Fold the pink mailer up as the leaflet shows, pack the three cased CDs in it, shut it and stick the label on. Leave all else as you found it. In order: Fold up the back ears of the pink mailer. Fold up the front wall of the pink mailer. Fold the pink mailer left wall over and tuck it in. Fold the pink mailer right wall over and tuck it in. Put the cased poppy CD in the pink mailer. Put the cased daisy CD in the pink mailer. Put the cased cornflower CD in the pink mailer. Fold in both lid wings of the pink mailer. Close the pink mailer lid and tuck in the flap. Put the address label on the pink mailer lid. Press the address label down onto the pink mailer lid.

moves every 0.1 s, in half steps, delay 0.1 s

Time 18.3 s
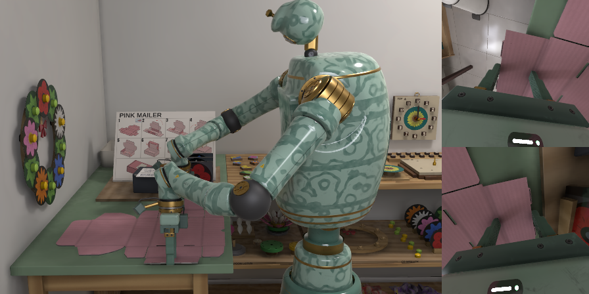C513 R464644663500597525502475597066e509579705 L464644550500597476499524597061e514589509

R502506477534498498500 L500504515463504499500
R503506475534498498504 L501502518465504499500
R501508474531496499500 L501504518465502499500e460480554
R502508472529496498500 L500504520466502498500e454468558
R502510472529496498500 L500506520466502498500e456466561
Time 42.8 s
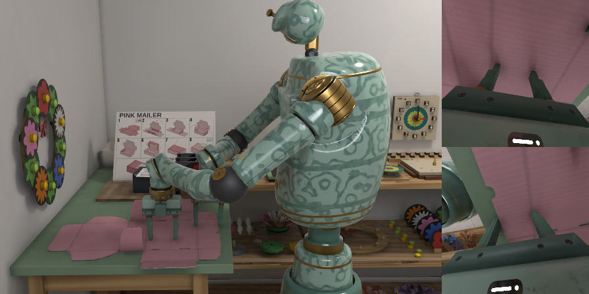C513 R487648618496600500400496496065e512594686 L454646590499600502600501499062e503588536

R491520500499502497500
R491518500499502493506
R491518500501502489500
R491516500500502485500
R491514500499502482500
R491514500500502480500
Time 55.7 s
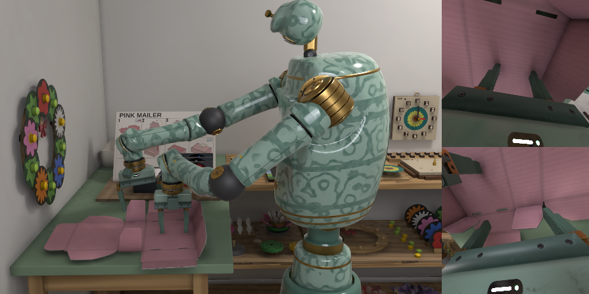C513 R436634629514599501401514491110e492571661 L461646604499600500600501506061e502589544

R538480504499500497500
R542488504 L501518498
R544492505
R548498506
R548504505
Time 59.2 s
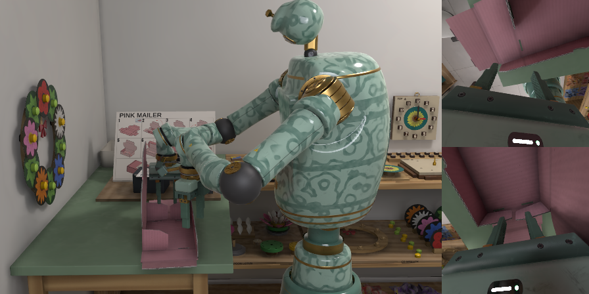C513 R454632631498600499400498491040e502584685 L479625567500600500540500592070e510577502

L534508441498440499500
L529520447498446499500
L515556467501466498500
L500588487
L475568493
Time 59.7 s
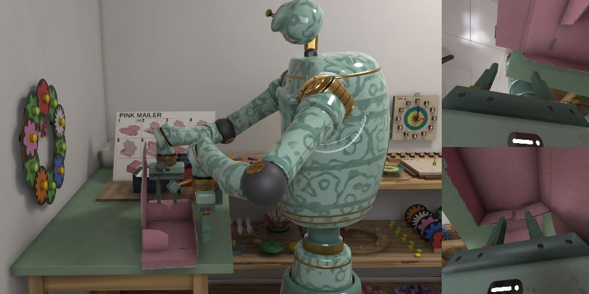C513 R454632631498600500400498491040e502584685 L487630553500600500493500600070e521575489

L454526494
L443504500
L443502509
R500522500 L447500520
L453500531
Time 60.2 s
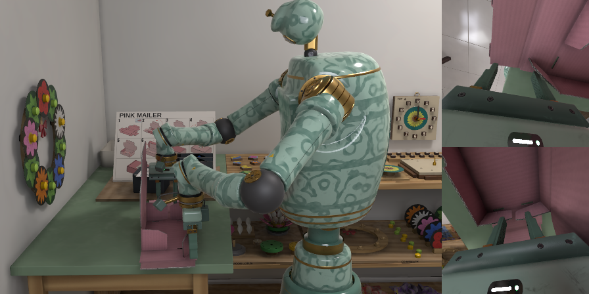C513 R454632631498600500400498491040e502584685 L477639553501600501492499600070e519579494

L460500543
L470502550e470516546
L484500550e476516542
L496500547
L506500545
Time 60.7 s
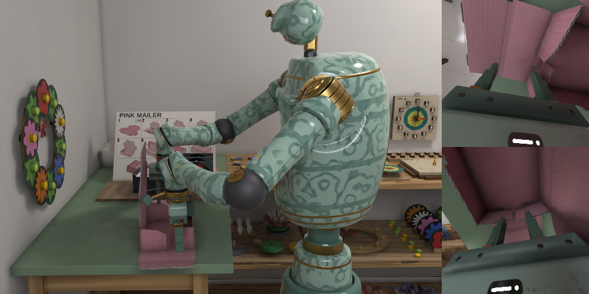C513 R454632631498600499400498491040e502584685 L469639564501600501492499600070e510582505

L515502544
L525502540
L531500534500500500500
L520500518
L505496504
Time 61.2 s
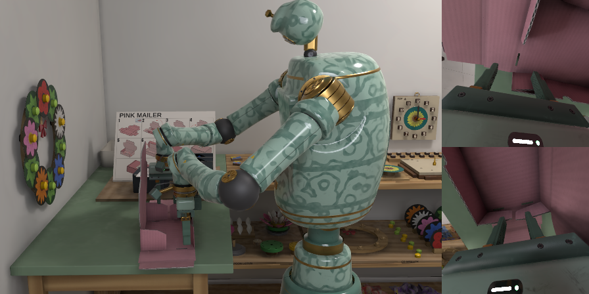C513 R454632631498600499400498491040e502584685 L474639574500600501492499600070e508584511

L483464479
L464432453500500500460
L458436428501500503460
L462462414504500506460
L468488402506500511480
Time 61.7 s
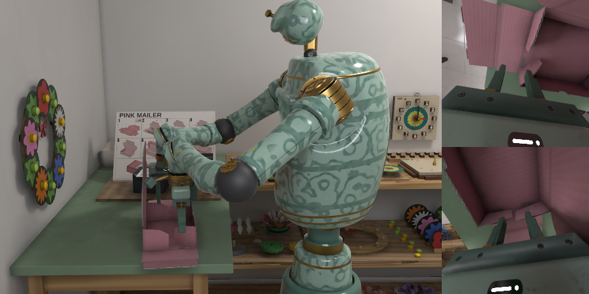C513 R454632631498600499400498491040e502584685 L469628566499600501492499600030e507576504

L470504392507498514500e567498430
L474518393509498515500
L477530401510500516490
L485556418514498517500
L492574437516498518500
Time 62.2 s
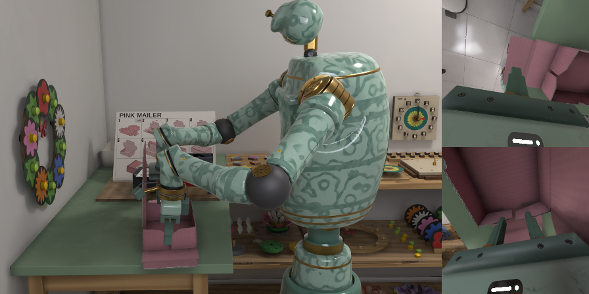C513 R454632631498600499400498491040e502584685 L463629540486599508492490599000e524574487

L498554466
L499522488
hold
hold
hold
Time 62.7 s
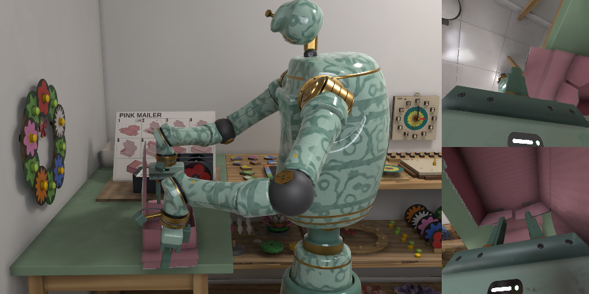C513 R454632631498600499400498491040e502584685 L462639531478596515492483598000e533576482

hold
L497504503
L496504505502500501500
hold
hold
L500516500500498500500
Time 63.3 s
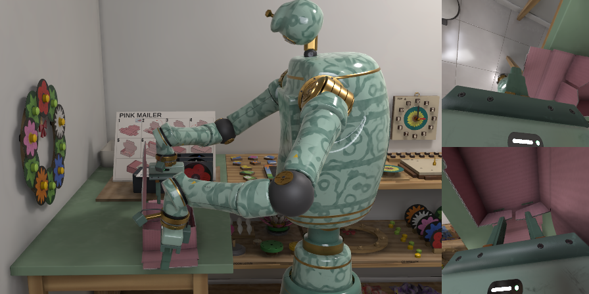C513 R454632631498600499400498491040e502584685 L462640531478596516493482598000e533576483

L503532499
L502534501
L498524504
L496512514
L495500524503498499500
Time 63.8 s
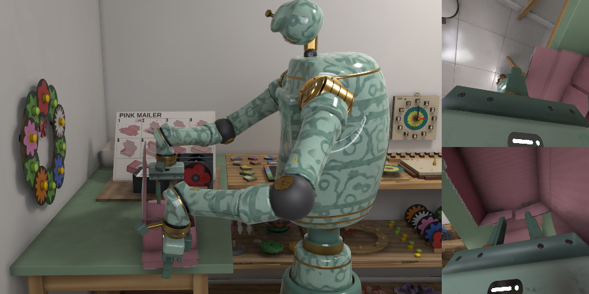C513 R454632631498600499400498491040e502584685 L462646531478596516492482598000e533579484

L495488524513498500500
L498482519526500501500
L497478516534500502500
L496478522536500503500
L495482531536500503500
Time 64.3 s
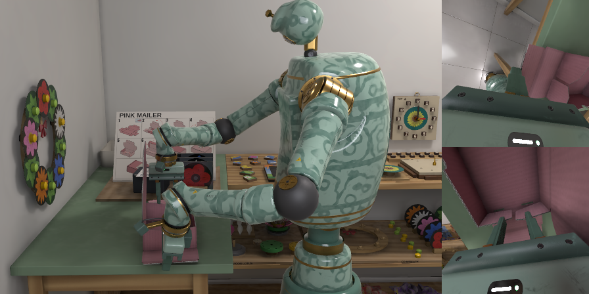C513 R454632631498600499400498491040e502584685 L462642536477592531491467594000e535578483

L493488539534500502500
L494494537531500503500
L496494533530498503500
L495488531525498503500
L494482532520498505500
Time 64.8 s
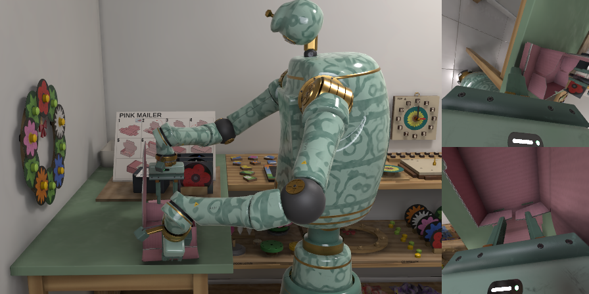C513 R454632631498600499400498491040e502584685 L461639544474578557493440580000e539580483

L493474539516496508500
L492470542514494508500
L489472539513490510500
L489476534509488513518
L487486534507486514500
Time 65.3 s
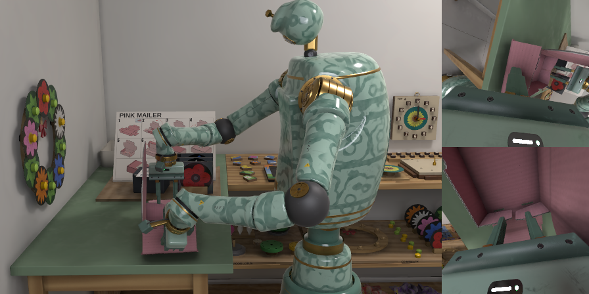C513 R454632631498600499400498491040e502584685 L459631554464566566493428569000e541582483

L488492536505486513536
L489496539499486513500
L488498541494486513514
L489502543490486513500
L487502542485486513504
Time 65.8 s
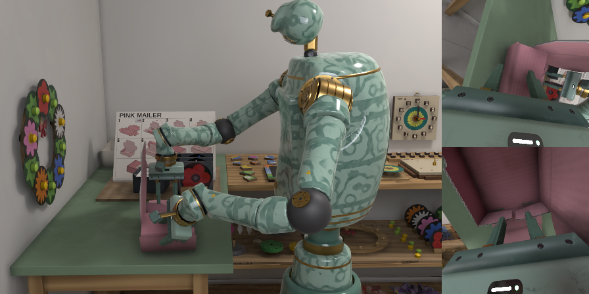C513 R454632631498600499400498491040e502584685 L457629563448561560494427568050e543587486

L488504541481486513500
L488502536477488511500
L491502520484492506500
hold
L497506501
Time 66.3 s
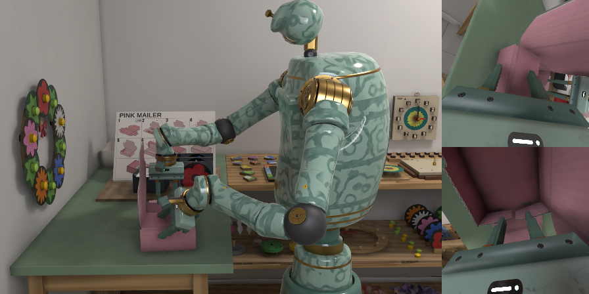C513 R454632631498600499400498491040e502584685 L455628571437562546493436577054e543598497

L497506501498500499500
hold
hold
L493506515485496504500
L490506526472492509500
L491508529473494505500
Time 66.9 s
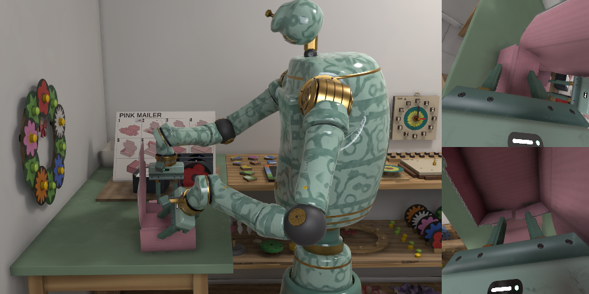C513 R454632631498600499400498491040e502584685 L455629571436563545493437577054e543600500

L494512522478498501500
L497518516475500497500
L497520512469500497500
L498524510467502496500
L497526507467502496494
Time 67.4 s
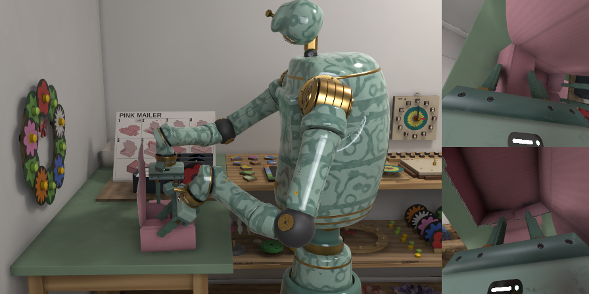C513 R454632631498600499400498491040e502584685 L454631576433570524491461592055e539606511

L497526503469502495500
R502522501500500496506 L497524501474502495490
L499524497478502496500
R502522501 L499524497484502497490
L499522493486502496500
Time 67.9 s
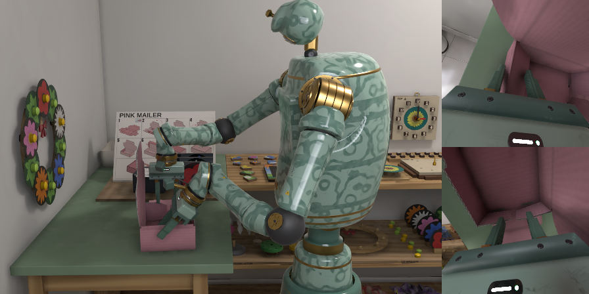C513 R454632631498600499400498491044e502584685 L454635575434575504491487599042e535608519

R502520501 L500522496488502497490
L500520491488500497491e494496499
L501520494491500496490e494496499
R502520501500500496500 L500518491493502497490e499498497
L501514494497502497490e502500496
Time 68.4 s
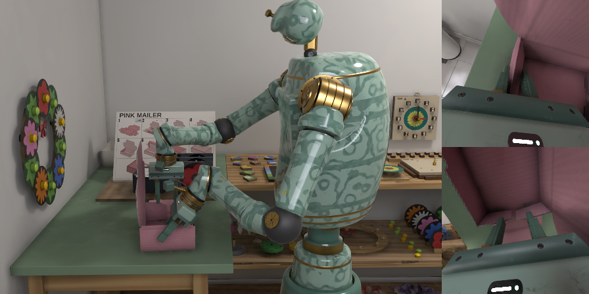C513 R454632631498600499400498491045e502584685 L454638573435576495490498600021e534608520

L500514496499500497491
L501514498499500497493
L499516502499500497494
L499520502499500497495
L499526502499500497495
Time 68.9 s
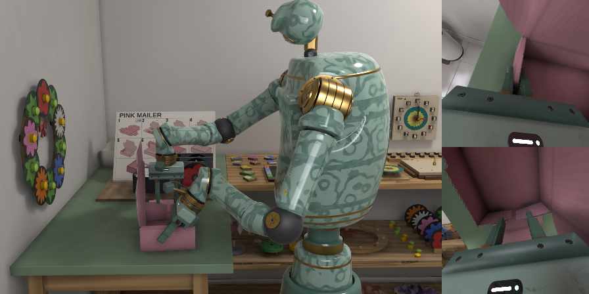C513 R454632631498600500400498491045e502584685 L454639572435576495491500600010e534608520

L501530503499500497495
L501536503
L501540503500498496508
L500544504
L498540504502500496500
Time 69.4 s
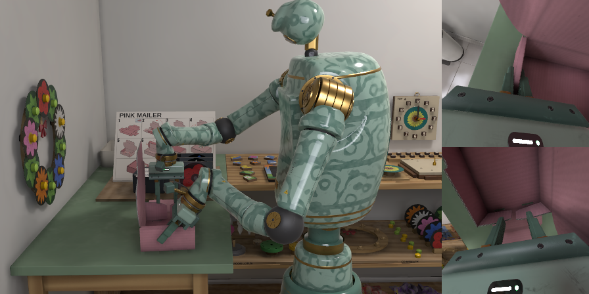C513 R454632631498600499400498491045e502584684 L454641572435576494491500600010e535608520

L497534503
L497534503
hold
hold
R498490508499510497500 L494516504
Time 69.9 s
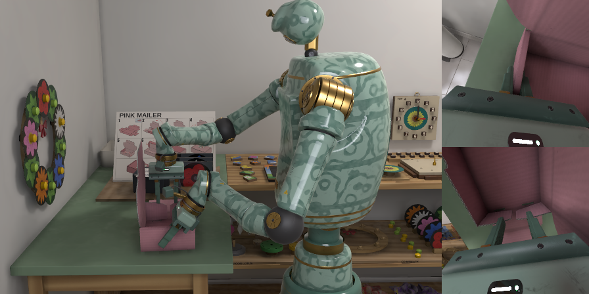C513 R454632631499600499400499491045e502584684 L455643572438578494491500600010e535608520

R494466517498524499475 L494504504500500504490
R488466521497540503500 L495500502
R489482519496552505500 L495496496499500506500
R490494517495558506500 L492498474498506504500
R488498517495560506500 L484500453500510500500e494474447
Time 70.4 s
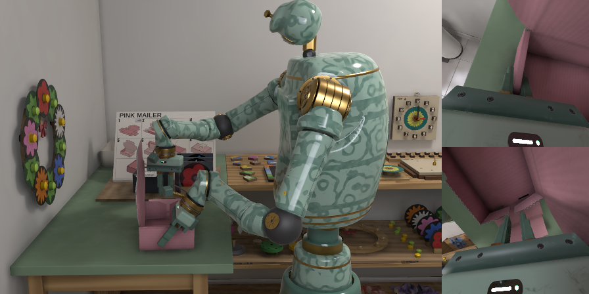C513 R452626635497600498402497518020e502581689 L454642573436577495491500600009e535608520

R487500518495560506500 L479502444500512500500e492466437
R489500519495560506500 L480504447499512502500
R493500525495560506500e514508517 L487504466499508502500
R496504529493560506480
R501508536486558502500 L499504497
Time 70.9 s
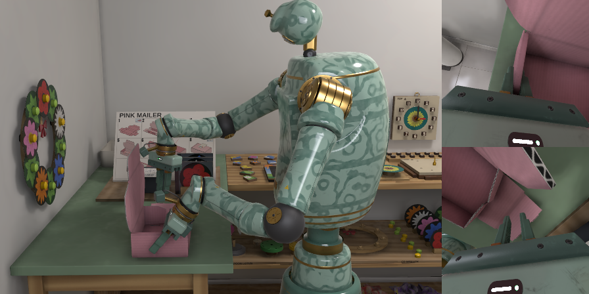C513 R450626639489599497423494563020e504581694 L450642562436577500500500600009e534602508

R507512543480556500500
R511514547478556499500
R512516550478556499500
R513516552478556499500
R512522550480554500500
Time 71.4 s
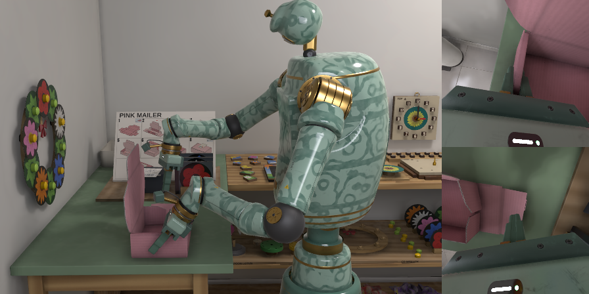C513 R451629651484598488471507596000e513584706 L450642561436577500501500600009e534602507

R509550537485538500500
R506574520492520498500
R503554508497508501500
R502520501
R501502498500500500500
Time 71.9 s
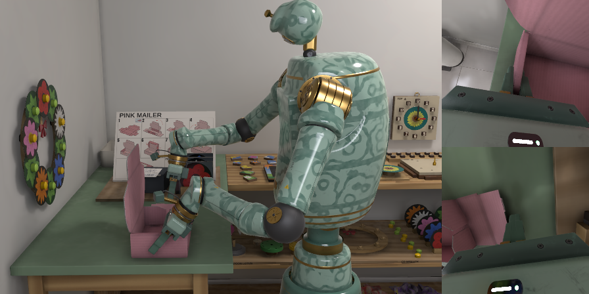C513 R453641660480596482500518598000e523589711 L450642561436577500501500600009e534602507

hold
L500504500
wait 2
R503498499
hold
R503498499
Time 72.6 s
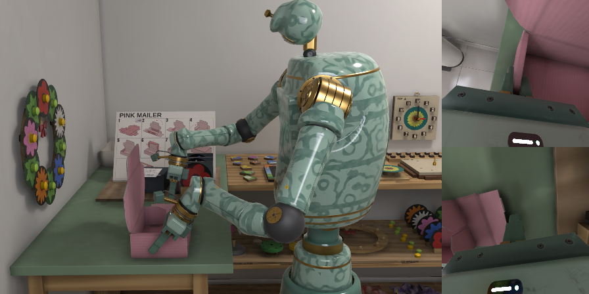C513 R454641660480596482500518598000e523589711 L449642561436577500501500600009e534601507

hold
hold
hold
R497516505500502500500
R493530510
R495532506
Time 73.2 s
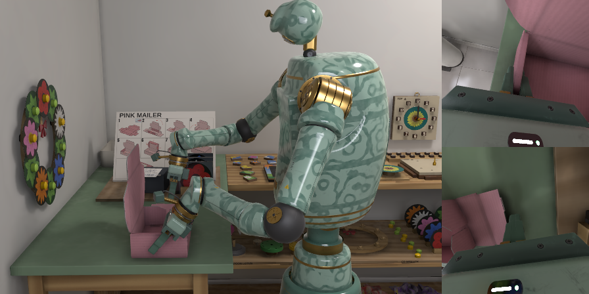C513 R454642660480596482501518598000e524589711 L449642561436577500501500600009e534601507

R497522501
R501510487
R500500476497500501500
R500492471487500500500
R499482478474500499500
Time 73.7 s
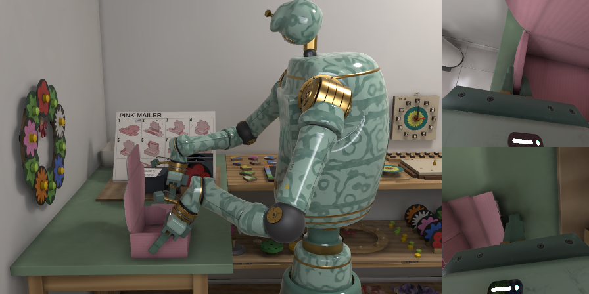C513 R453647659479596482501519598000e524591709 L450642561436577500501500600009e534601507

R500476485465502499500
R499474482462502500500
R499480473464500501500
R499486464466500502500
R501492463469500501500
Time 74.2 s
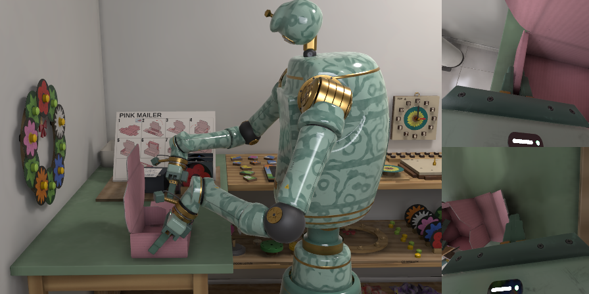C513 R453641653479587456502546589000e528591712 L449642561436577500501500600009e534601507

R500492467471500500500
R498486471475502502500e513518486
R498478471479504503500
R499472464482504505500
R498468457483506508500
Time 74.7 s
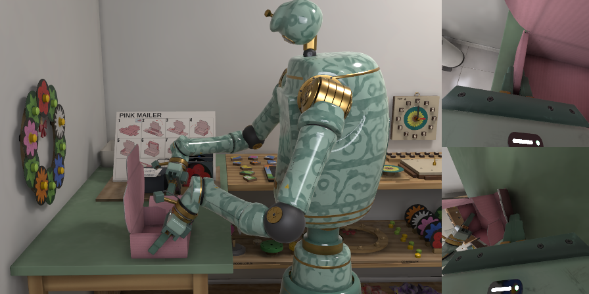C513 R452638645477574436502566575000e531595710 L449642560436577500500501600009e534601507

R495470463487510509500
R495474467490512513518
R494482466492514514500
R493488462494514513527
R493494462499514513500
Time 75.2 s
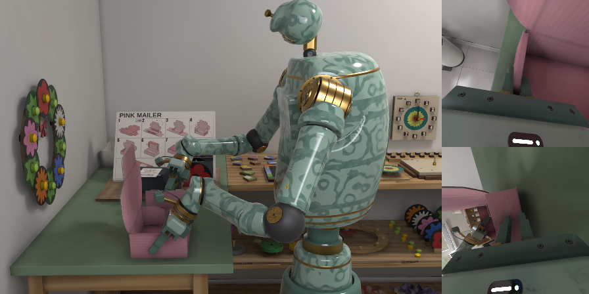C513 R451631636465563431501574567018e535599707 L449642560436577499500500600009e534601507

R494496460505514513514
R492500459509516515500
R491498456512516517504
R492500459519516515500
R494500464523514513500
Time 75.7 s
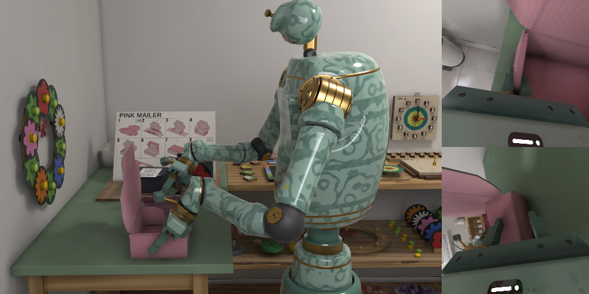C513 R450630626448560439501571570054e538605699 L449642560436577499499500600009e534602507

R497500479514508508500
R497500492505504503500
hold
hold
hold
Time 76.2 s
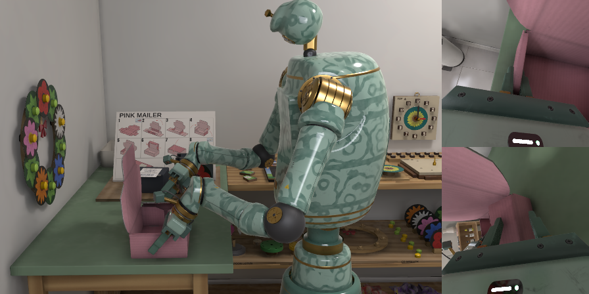C513 R449630620441563449502564577054e538609691 L449642560436577499500500600009e534602507

R499504502
R500504500504500502500
R497504488515504507500
R495504473524508511500
R495508472523506506500
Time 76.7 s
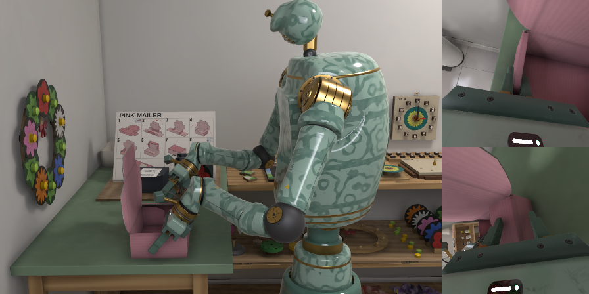C513 R448630619438564454501559581054e538610689 L449642561436577500500500600009e534601507

R499510478521502503500
R501514489526500501500
R501516494533500500500
R499516497536500499500
R500518500536500499494
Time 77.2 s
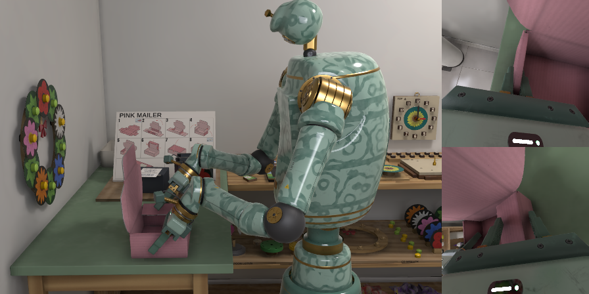C513 R448633615435571472501537593054e536611678 L449642561436577500500500600009e534601507

R500520504531500499500
R500520504527500499490 L501502503501502498521
R498518508522500499493 L501494503
R499518506518500499492 L501478503
R500514509513500500491 L500440500
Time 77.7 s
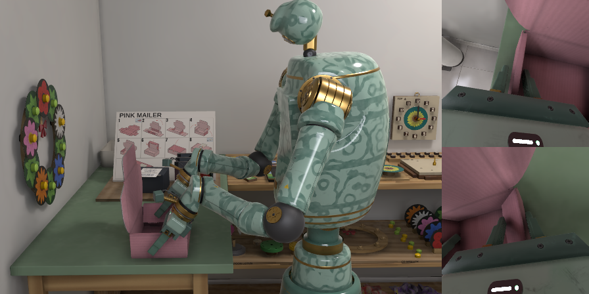C513 R448637616436576492502512599041e533611671 L450641561436577501501500600030e533601507

R501514512513500500484 L498406499
R501514512513500500500 L498400495500510500500
R500514509512500499484 L498412490498524499500
R500514509 L497432483497540497500
R500512504501500498492 L495448478495550496500
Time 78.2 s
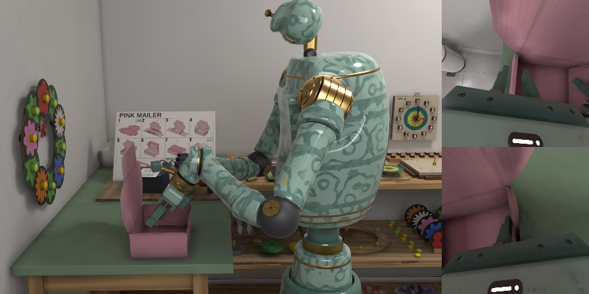C513 R448640619436576500502501600015e533611669 L450619560437577508513501599030e530597503

R501512503501500498493e496500509 L496454476495556496500
R502512501501500498495 L498454475495558496500
R502516501499500497495 L498454475495558496500
R501520498499500497495 L499454473495556496500
R501524498 L499454473496558494500
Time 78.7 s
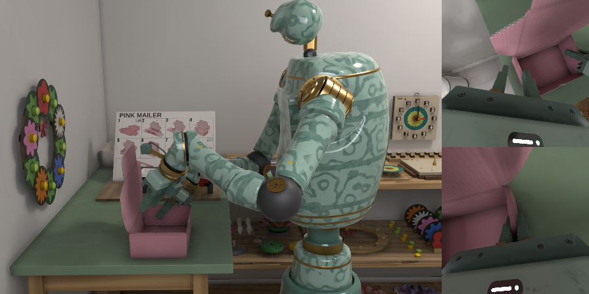C513 R448640619435576501502500600008e532611671 L449606553451580533560504580030e528581488

R501530498 L496456474496558494500
R501536498 L489462480495558496500
R501540498497500497508 L480470486495558496496
R501544498 L465480499495558496500
R498534499 L453488507495556496500
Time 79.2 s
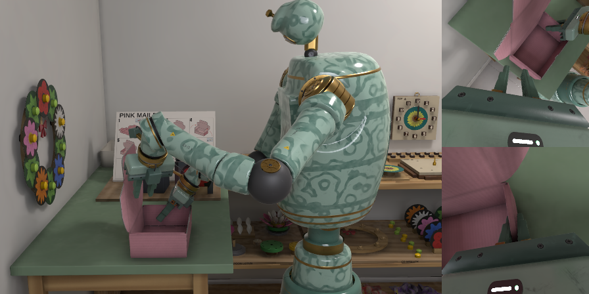C513 R448643619436577501502500600009e532611670 L447596548476584549592504538026e522571486

R498532499 L446492513494556495500
L446496513494552495500
R496528498 L463500509496532498500
L486502502498512499500
L496502498
